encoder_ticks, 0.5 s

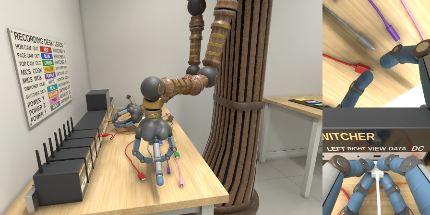R joints -27 -2 -8 74 -77 -34 -136, 679 -4 59, 93 -1 -37, -27 -70 -66, 18, tips 0 -18 179, 17 -2 178, 0 20 179, -18 1 179. L joints -26 10 68 92 -9 -95 -43, 492 513 54, 1 0 -100, -100 1 -1, 23, tips 0 21 163, 143 0 160, 0 -21 163, -144 0 159. Torso joints 599. Base. Camera 556 1164 436, -14 -96 -25, -99 15 -3
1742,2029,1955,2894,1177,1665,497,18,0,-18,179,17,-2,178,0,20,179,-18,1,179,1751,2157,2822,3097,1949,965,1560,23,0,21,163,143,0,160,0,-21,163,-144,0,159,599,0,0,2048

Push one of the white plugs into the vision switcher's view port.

1745,2053,1958,2846,1110,1677,558,3,0,-15,178,12,0,176,2,14,176,-14,-1,177,1751,2157,2822,3097,1949,965,1560,23,0,22,163,147,0,156,0,-21,163,-146,0,158,599,0,0,2048
